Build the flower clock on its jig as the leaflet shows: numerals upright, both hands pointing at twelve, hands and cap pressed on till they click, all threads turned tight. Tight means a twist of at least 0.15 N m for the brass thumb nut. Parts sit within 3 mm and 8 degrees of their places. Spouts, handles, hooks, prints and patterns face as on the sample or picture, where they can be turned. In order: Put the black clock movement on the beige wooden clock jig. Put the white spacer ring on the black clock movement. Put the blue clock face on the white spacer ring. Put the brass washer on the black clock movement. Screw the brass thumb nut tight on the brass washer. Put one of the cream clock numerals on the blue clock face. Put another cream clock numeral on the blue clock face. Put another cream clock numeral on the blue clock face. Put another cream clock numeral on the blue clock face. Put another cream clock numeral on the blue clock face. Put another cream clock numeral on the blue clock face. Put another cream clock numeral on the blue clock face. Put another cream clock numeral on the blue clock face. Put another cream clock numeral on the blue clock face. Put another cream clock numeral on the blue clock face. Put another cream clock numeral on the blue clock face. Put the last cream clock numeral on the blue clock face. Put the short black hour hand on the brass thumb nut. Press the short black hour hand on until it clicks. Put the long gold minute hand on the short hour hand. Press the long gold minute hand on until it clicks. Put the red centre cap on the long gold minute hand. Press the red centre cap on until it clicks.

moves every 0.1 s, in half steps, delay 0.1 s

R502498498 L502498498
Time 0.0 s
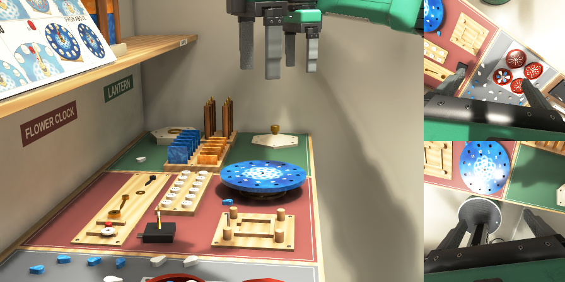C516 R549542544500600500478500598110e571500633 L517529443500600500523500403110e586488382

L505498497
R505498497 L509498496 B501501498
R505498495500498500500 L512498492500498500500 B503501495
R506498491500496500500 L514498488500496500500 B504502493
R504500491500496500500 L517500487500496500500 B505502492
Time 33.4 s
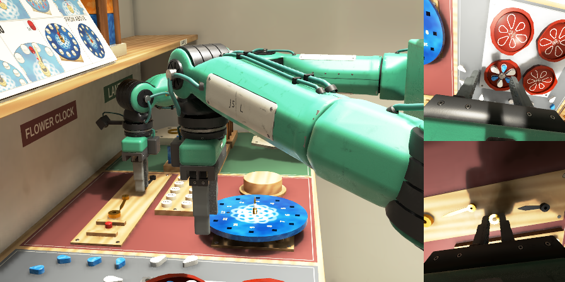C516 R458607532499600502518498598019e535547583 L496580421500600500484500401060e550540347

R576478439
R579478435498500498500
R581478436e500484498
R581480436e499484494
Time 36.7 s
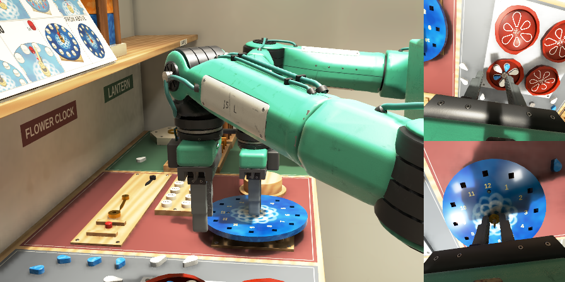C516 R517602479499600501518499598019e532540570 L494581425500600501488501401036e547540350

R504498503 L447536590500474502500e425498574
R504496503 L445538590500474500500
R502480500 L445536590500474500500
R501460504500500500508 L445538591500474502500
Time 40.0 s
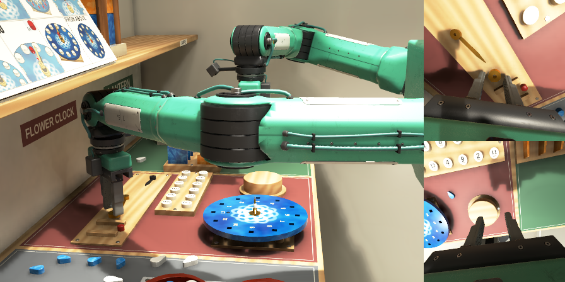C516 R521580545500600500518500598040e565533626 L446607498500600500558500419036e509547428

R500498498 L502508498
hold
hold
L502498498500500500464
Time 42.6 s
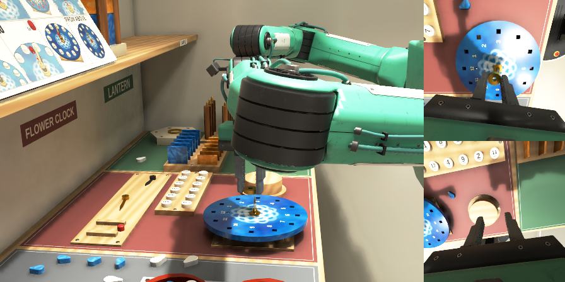C516 R521580545500600500518499598040e565533625 L517590479500600500595501468025e519534386

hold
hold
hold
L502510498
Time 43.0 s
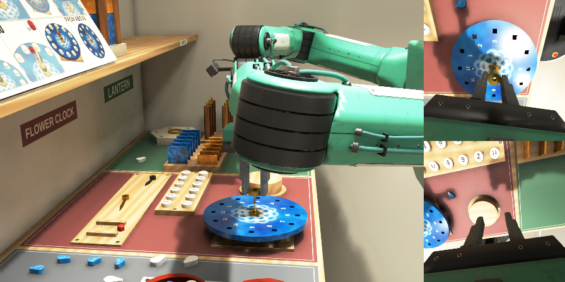C516 R521580545500600501518499598040e565533625 L518591478500600500595500468025e519534386

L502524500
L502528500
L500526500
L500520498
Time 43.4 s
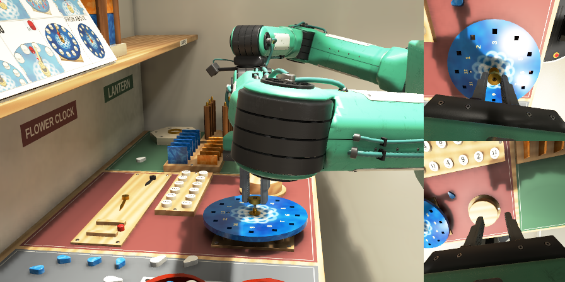C516 R521580545500600501518499598040e565533625 L518596479500600500595500468025e519536386

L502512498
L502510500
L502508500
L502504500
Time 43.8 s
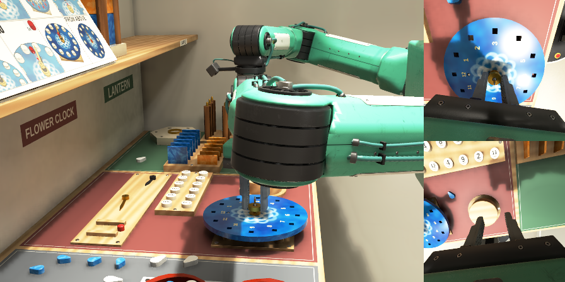C516 R521580545500600501518499598040e565533625 L518599479500600500595500468025e519538386

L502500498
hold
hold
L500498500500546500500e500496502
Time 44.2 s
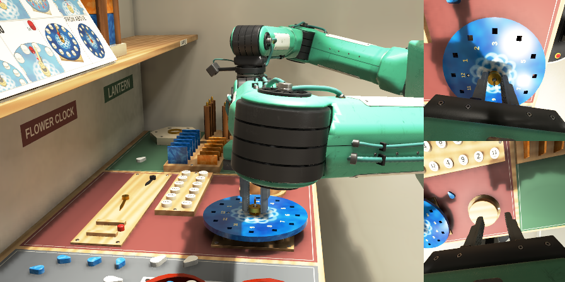C516 R521580545500600501518499598040e565533625 L518600478500600500595500468025e519539386

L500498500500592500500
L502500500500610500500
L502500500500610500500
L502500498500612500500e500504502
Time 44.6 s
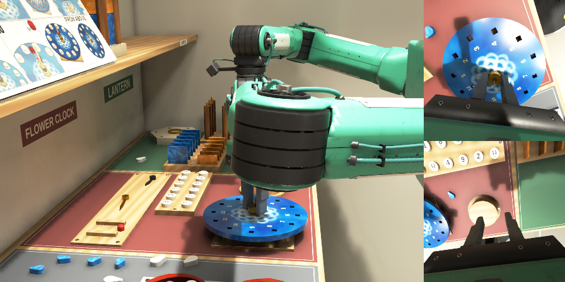C516 R521580545500600501518499598040e565533625 L518600478500600500557500418025e518539386

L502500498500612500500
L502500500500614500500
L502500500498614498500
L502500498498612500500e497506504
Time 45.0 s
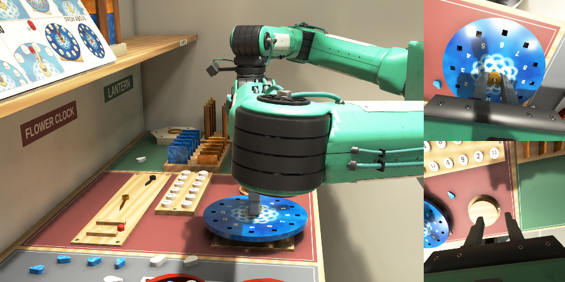C516 R521580545500600500518499598040e565534625 L518600479500600500478500402025e518541386

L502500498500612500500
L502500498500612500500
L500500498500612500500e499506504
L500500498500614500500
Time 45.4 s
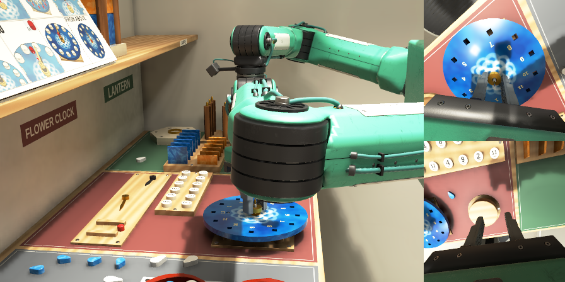C516 R521580545500600500518499598040e565533625 L518600479500600500413500451025e518542386

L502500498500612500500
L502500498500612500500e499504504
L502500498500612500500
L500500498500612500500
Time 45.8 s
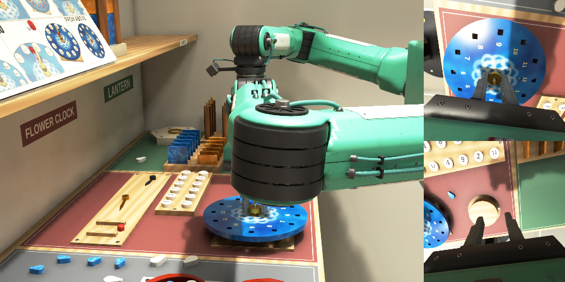C516 R521580545500600500518499598040e565534625 L518600479500600500405500532025e518543386

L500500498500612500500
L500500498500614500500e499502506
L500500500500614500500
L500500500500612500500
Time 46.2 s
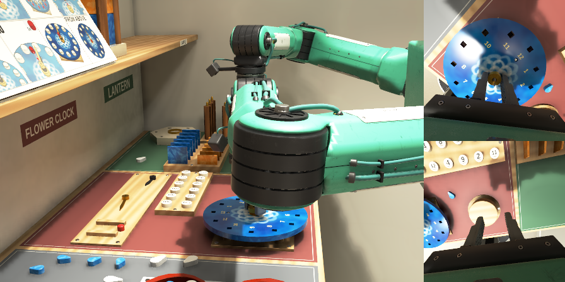C516 R521580545500600500518499598040e565534625 L518600478500600500460500592025e518544386

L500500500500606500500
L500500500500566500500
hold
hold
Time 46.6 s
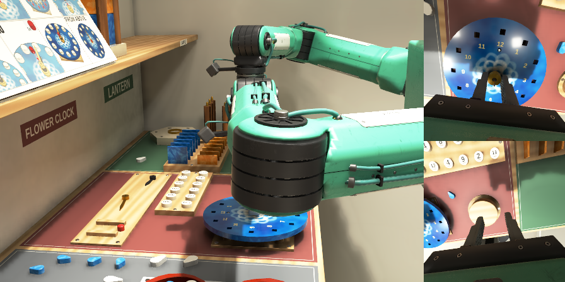C516 R521580545500600501518499598040e565533625 L518600478500600500519500598025e518546386

hold
L500500500500500500510
L500500500500500500507
hold
hold
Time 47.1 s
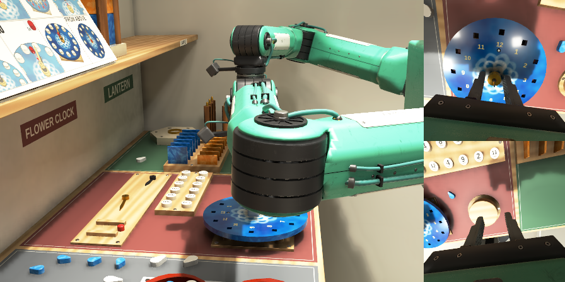C516 R521580545500600501518499598040e565533625 L518600478500600500520500598032e518546386

L502496498500474502500e500492500
L502498498500430502500
L502498500500400500500
L502500500500390500500e499492504
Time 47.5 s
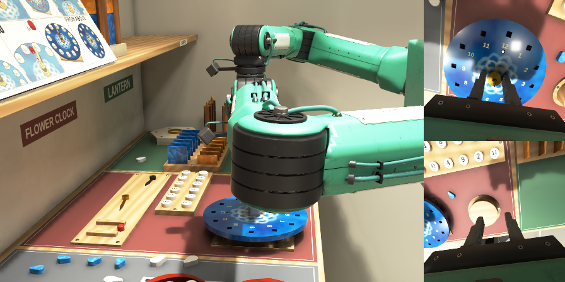C516 R521580545500600501518499598040e565533625 L518600478500600500496500600032e518545386

L502498500500388500500
L502498500500388500500
L502498498500388500500
L502498498500388500500e500496500
